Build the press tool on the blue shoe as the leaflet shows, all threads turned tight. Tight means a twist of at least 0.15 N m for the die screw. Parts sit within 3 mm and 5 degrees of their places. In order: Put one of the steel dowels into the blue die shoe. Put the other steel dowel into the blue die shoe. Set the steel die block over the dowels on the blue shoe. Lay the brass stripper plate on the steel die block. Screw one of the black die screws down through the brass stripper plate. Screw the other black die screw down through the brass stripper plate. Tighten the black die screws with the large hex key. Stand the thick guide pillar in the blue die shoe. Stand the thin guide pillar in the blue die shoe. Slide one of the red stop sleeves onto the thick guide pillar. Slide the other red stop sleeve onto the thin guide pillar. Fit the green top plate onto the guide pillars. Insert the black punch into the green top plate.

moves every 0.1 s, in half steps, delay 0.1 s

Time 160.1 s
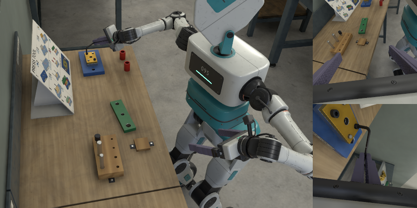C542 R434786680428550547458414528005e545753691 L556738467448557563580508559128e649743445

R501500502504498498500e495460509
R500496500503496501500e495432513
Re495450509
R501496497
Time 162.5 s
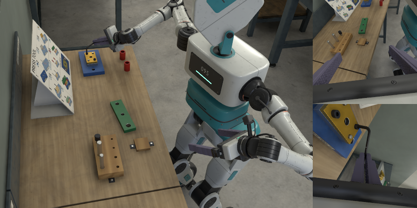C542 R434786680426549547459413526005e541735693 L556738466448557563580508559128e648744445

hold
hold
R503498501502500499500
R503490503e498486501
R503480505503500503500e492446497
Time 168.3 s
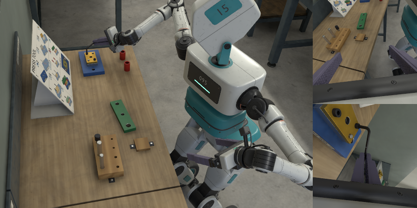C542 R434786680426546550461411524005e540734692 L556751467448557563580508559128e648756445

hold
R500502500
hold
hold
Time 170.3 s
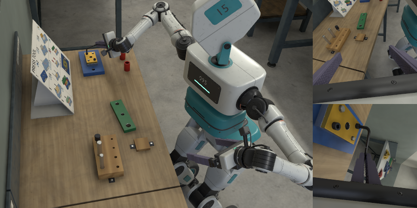C542 R439786677443546568469411534005e522739688 L555751467448557563580508559128e648756445

R496498502500494500500
R499494498
R499492498
R500488500
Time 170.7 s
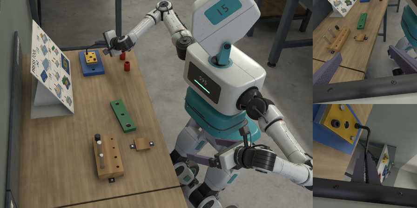C542 R438786677440546566468411533005e526739689 L555751467448557563580508559128e648756445

R500486500
R500486500
R500488500
R500492500
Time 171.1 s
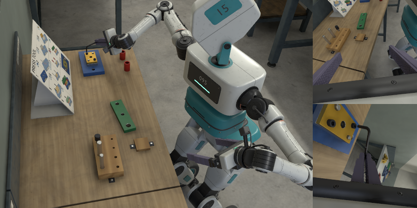C542 R438783677440546565468411533005e527739689 L556751467448557563580508559128e648756445

hold
hold
hold
R500496496500498500500
R501490488499492498500
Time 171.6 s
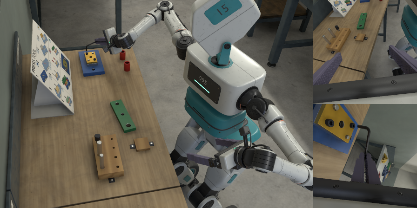C542 R438782677440546565468411533005e527739689 L555751467448557563580508559128e648756445

R504488471496482495500
R507490453492472493500
R510494431490460487500
R511500415490450483500e552500511
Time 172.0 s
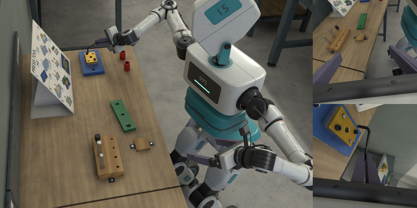C542 R439780669432551553458414530005e531738691 L555751467448557563580508559128e648756445

R514500406492444482500e548504509
R516502402493442481500e540502506
R520504400494442478500
R521504402496444478500
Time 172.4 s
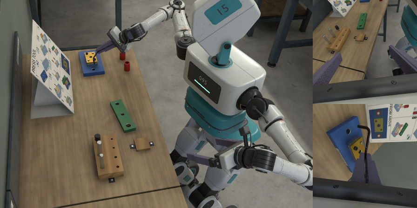C542 R443780649426564519437423512005e541738692 L556751467448557563580508559128e648756445

R523504406499444478500
R524504405501442478500
R524502405503442479500e460508494
R525502407506442480500e446512492
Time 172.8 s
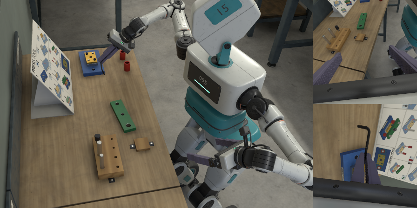C542 R448781627436576489426435482005e540737692 L556751467448557563580508559128e648756445

R526502409509442481500e432514487
R529504410509444481500
R529502411512444483500
R529502414515442484500
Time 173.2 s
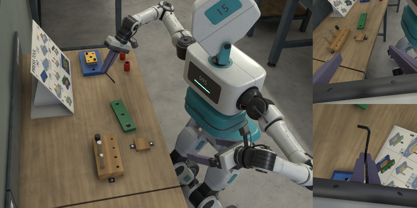C542 R454781607457585471433448447005e526740689 L555751467448557563580508559128e648756445

R529502414517442485500
R528502417518444487500
R531504419517444490500
R535504422518444492500
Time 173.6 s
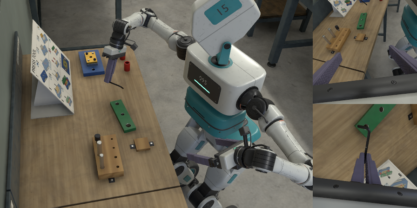C542 R460782589480593469458463417005e503744677 L555751467448557563580508559128e648756445

R538504425520444495500
R541506426521444497500e426506402
R546510428522444499500
R548510432521444502500
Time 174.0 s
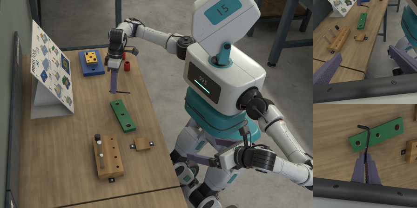C542 R469783572496598479497479402005e485748657 L555751467448557563580508559128e648756445

R548512432521444503500e456482401
R548512432520444506500e469456404 Le500502500
R545510431519444507500e480442404
R543508431518444509500e489442404
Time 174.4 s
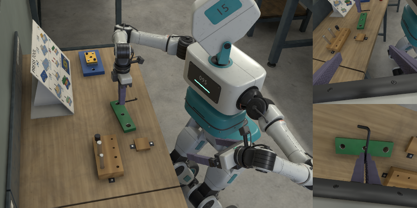C542 R480786557498600495540496408005e475743635 L556751467448557563580508559128e648756445

R541508432517444512500e498444400
R543510431515444513500e506452398
R542510428513444514500e515454398
R539508427512444516500e523456401
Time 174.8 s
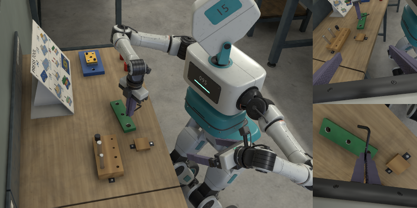C542 R489788542489599506574512434005e474731612 L556751467448557563580508559128e648756445

R539508427511444519500e528470403
R539508427507444521500
R540508424505444520500
R539508422505444520500 L500500500
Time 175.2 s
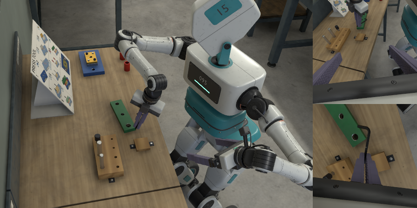C542 R497790526471596505591529472005e480724591 L556751467448557563580508559128e648756445

R539508422502446519500
R536510426499448518500
R531520439497456517500
R525530453497468512500
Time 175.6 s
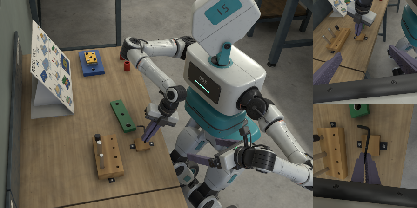C542 R506792509458590493590543510005e488723575 L556751467448557563580508559128e648756445

R515534471499480507500
R507536486499490503500
R502530495
R500520500
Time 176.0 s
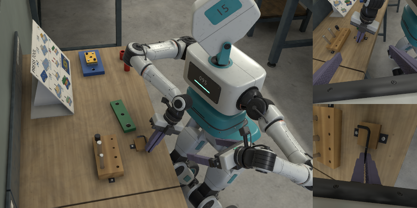C542 R508800504455588486586547521005e491726569 L556751467448557563580508559128e648756445

R501516502
R501516502
R500512500
hold
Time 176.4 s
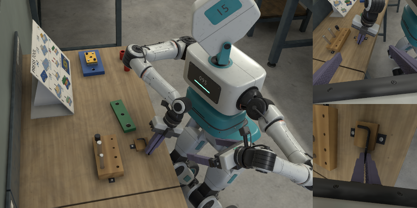C542 R509803504455588486586547521005e491728569 L556751467448557563580508559128e648756445

hold
R500500500500500500510
R500500500500500500509
hold
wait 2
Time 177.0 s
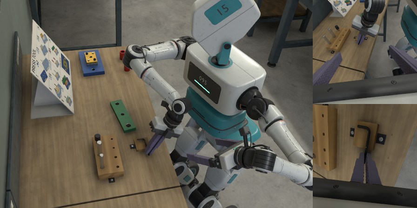C542 R509803504455588486586547521014e491728569 L556751467448557563580508559128e648756445

hold
R500498500
R503492501
R505486502
R509478505
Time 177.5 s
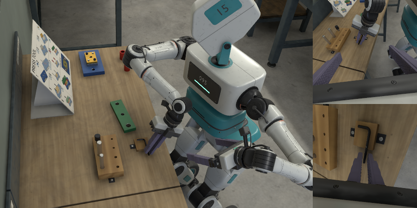C542 R509802504455588486586547521014e491728569 L556751467448557563580508559128e648756445

R511476504
R508484503
hold
R500500500
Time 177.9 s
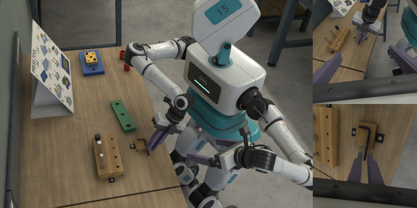C542 R511798505455588486586547521014e492726569 L556751467448557563580508559128e648756445

hold
hold
R500492500e502490499 L500490500e500492500
R500476500e502474499 L500476500e500476500
R500460500e500462500 L500462500e497464499
